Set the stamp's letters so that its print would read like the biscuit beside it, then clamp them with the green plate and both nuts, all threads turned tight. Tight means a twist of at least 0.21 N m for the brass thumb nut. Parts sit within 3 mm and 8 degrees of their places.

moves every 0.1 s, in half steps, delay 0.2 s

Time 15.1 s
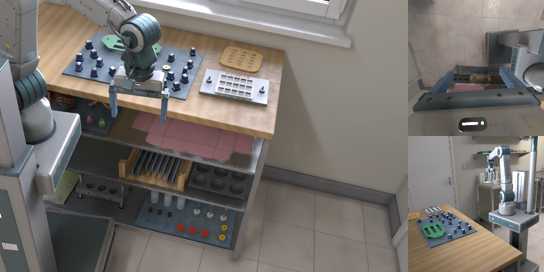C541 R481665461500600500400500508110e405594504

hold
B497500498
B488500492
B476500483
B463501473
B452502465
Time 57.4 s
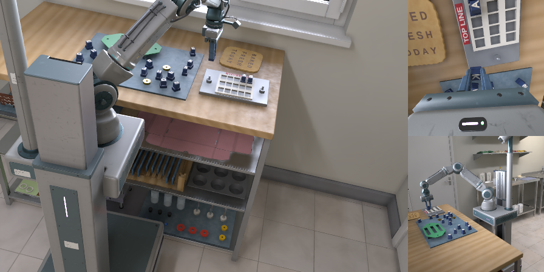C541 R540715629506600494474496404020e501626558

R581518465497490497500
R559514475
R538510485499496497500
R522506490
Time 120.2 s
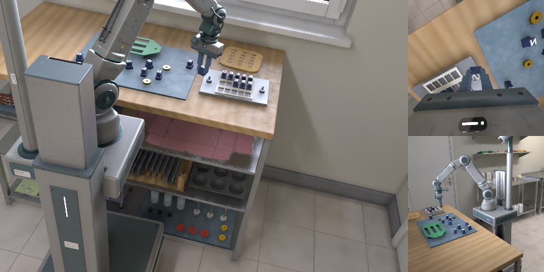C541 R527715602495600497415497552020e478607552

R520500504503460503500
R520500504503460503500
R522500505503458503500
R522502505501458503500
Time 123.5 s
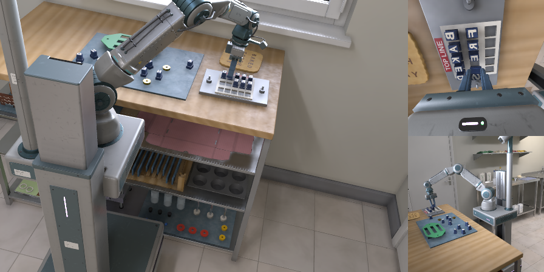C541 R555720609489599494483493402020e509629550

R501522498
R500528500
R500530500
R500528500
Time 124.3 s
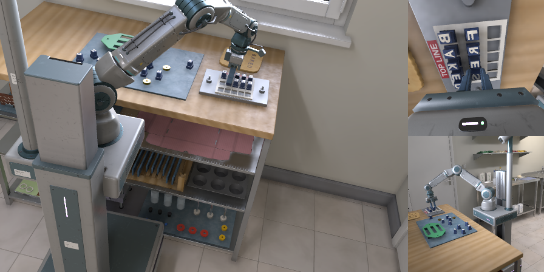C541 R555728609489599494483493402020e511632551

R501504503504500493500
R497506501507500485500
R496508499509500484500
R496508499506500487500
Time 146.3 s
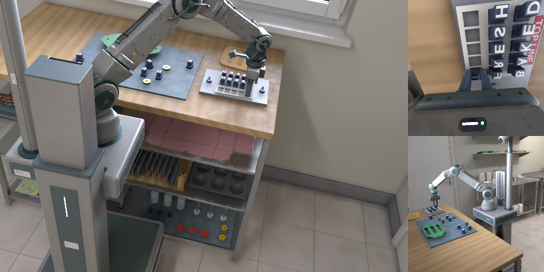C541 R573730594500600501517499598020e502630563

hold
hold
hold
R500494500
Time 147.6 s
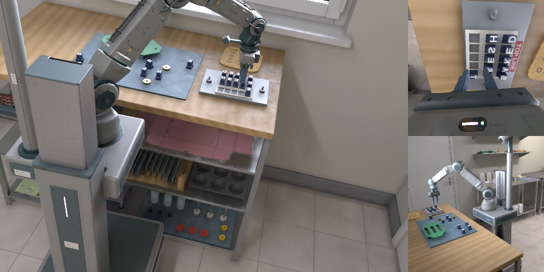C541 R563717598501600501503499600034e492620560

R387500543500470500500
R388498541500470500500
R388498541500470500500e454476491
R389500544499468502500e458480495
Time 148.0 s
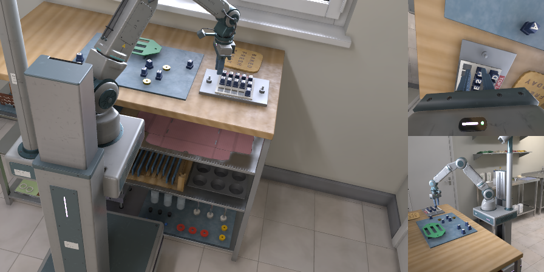C541 R540716607500600500481500598025e480612560

R389500544499470502500e458482499
R387500543500470500500
R387502543500470500500
R388504541499468502500
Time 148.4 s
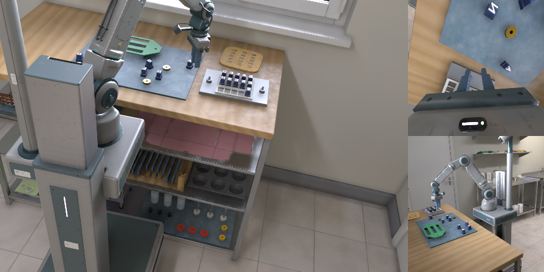C541 R517716615500600500460500592025e470608560

R391510542499468502500
R393520543500470500500
R402528537500472500500
R416532531500476500500
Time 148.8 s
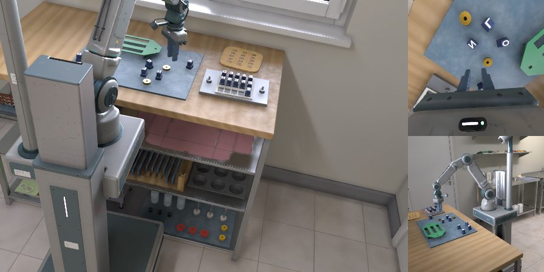C541 R494717624500600500441500581025e462606561

R439530524500482500500
R460522514499488502500
R479512508501494503500
R492504504502496501500
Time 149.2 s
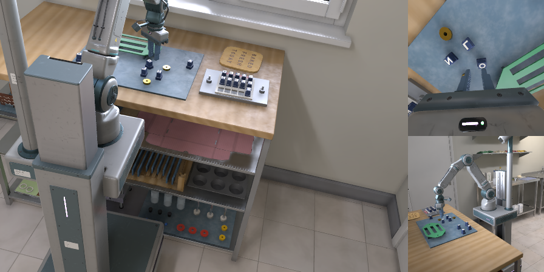C541 R477723631501600500428501570025e457608566

hold
R500500500500500500500
hold
R501504498
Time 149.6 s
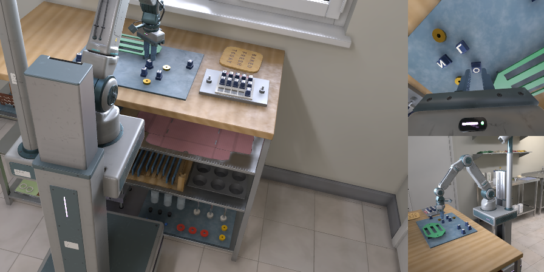C541 R474725632500600500426500567025e457608567

R500512500
R500522500500498500500
R499530502500496500500
R497530501
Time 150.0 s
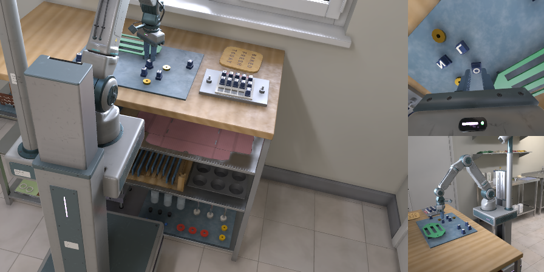C541 R474725632500600500426500567025e457609568

R498526499500498500500
R498518499500498500500
R500508500
hold
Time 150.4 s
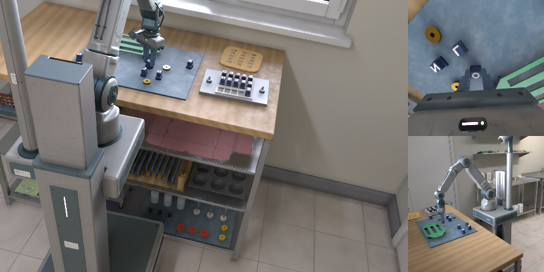C541 R474732632500600500425500566025e458611571

R500502500500500500475
hold
R500502500
hold
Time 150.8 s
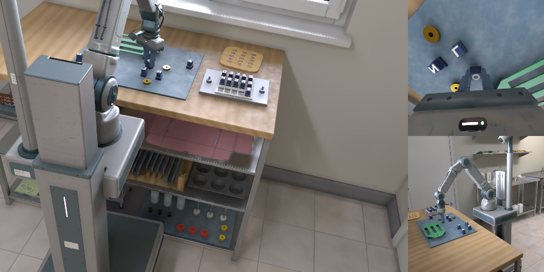C541 R474733632500600500424500565023e458612572

R500500500
R500492500
R500478500
R500454500
R505434497500504500500
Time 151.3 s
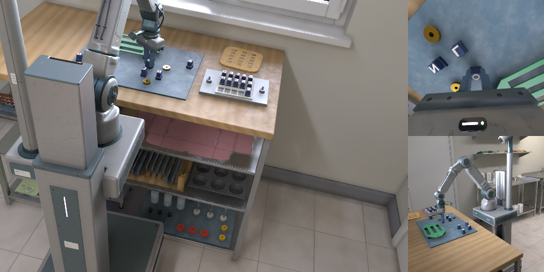C541 R474732632500600500424500565020e458611571

R527428490499514502500
R556434478497524503500
R585458467497532503500
R600484459497534503500
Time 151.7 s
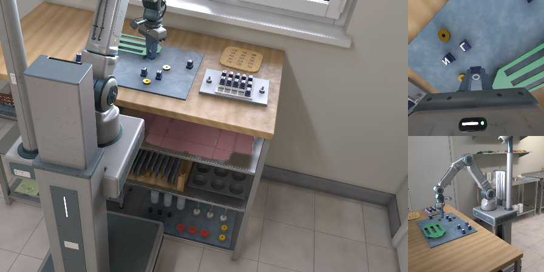C541 R475721631500600500427500568020e457607565

R607498457497534503500
R609500458497532503500
R609500458497532501500
R609500458497532501500
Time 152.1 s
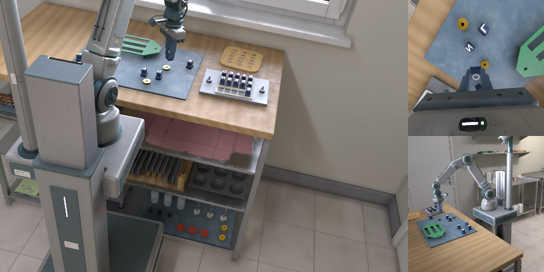C541 R497715623496600498447500585020e463606561

R609502458497532501500
R609500458497532501500
R607500457495534503500
R609500458495534503500
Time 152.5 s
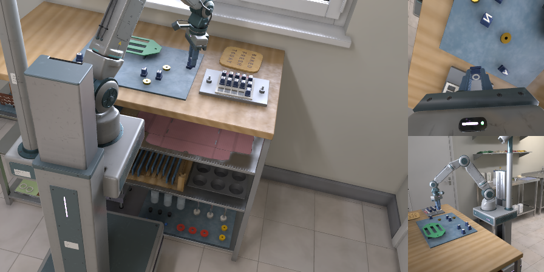C541 R519715614494600498467500594020e471609561

R609502458495532503500
R609504458496532501500
R607508457496532501500
R602514460496532501500e566546498
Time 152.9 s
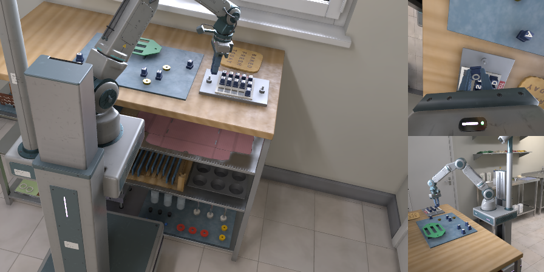C541 R541715605491600496490504599020e482614562

R590516462496528501500e562544497
R573516469498522499500e551540500
R550514481498514499500
R531510489498510499500
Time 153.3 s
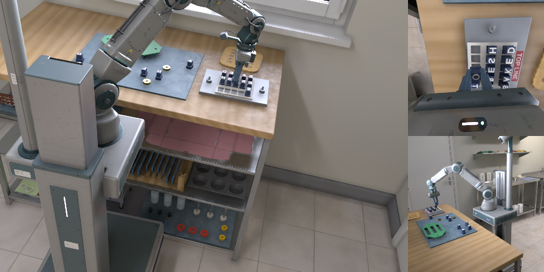C541 R561718597489599495511507599020e495623562

R515504494
hold
hold
hold
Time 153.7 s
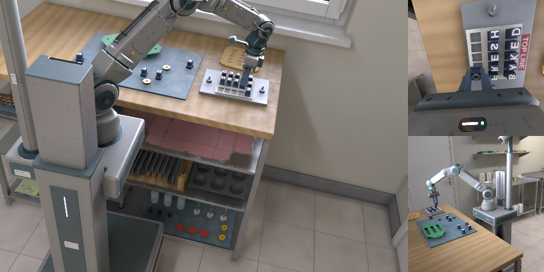C541 R567720595489599494517507598020e500628563

R499506502
R499512502
R500522500
R500528500
R500530500
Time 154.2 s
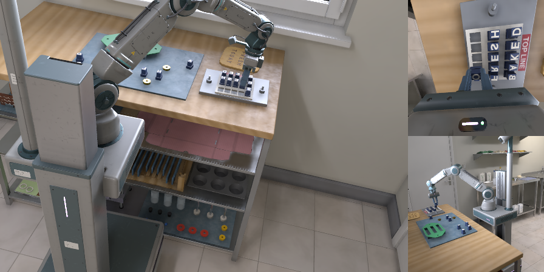C541 R567721595489599494517507598020e500628563

R500526500
R500520500
R500514500
R501508503
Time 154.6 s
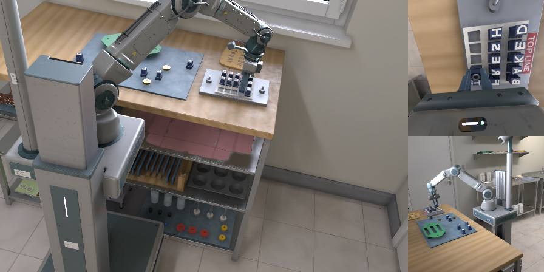C541 R567727595489599494517507598020e501630564

R503504503503500499500
R502504501504500493500
R498506499509500486500
R498508499507500484500
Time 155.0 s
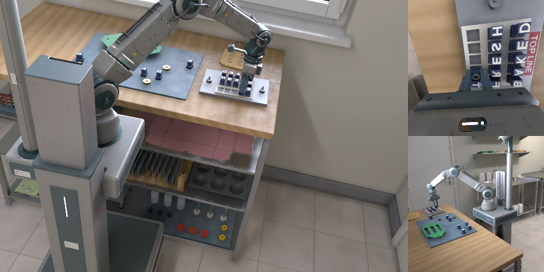C541 R567729595490599495517507598020e502631564

R498508499506500487500
R498506499504500493500
hold
hold
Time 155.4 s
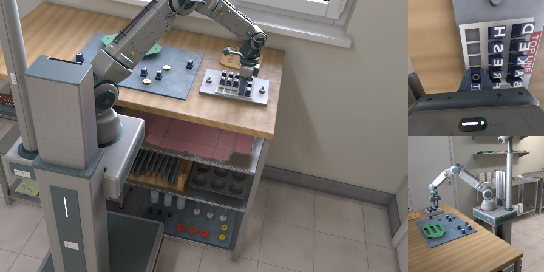C541 R567730595499600500517501599020e499627563

hold
R500500500500500500514
hold
hold
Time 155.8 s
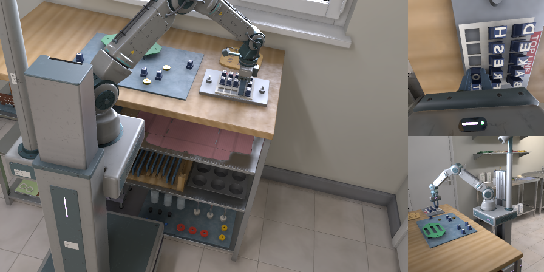C541 R567730595500600501517499599020e498626563

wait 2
R500490500
R500476500
R498452499500496500500
R487434502500490500500
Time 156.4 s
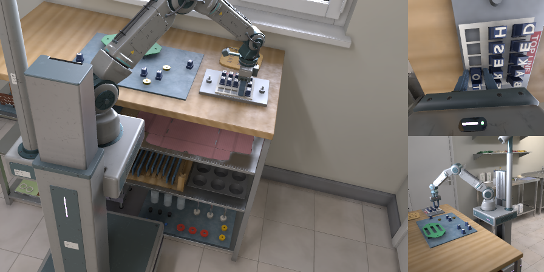C541 R567730595500600501517499599034e498626563

R455438510500480500500
R416456519500472500500
R391478525500468500500
R384492525498468499491
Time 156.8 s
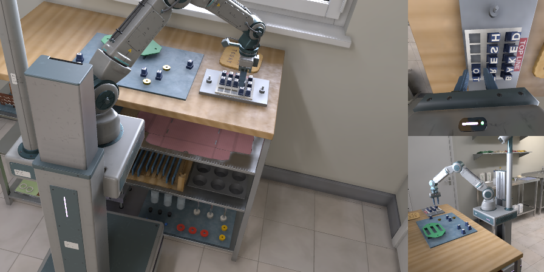C541 R565720595500600501513499599034e493620560

R384500525498468499500
R384500527500466500500
R382498527499466502500
R382500527499468502500
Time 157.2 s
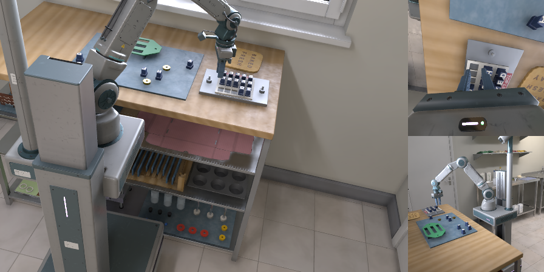C541 R541716601501600500488500599025e480611558

R382500527500468500500
R382500527500468500500
R383500525499466502500
R384500527499466502500
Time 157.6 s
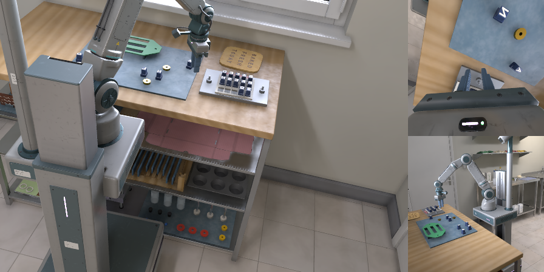C541 R517716607500600501465499594025e468605555

R384500527500468500500
R382500527500468500500
R384500527499468502500
R384500527499466502500
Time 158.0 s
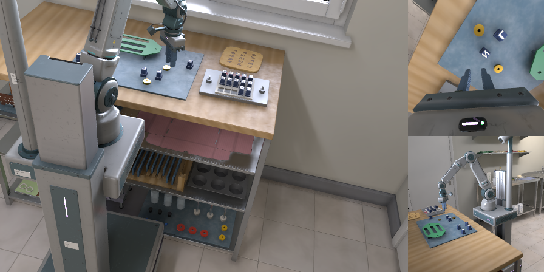C541 R493716612500600501444500583025e459601553

R384500527500466500500
R383500525500468500500
R384498525500468500500
R384500527499468502500
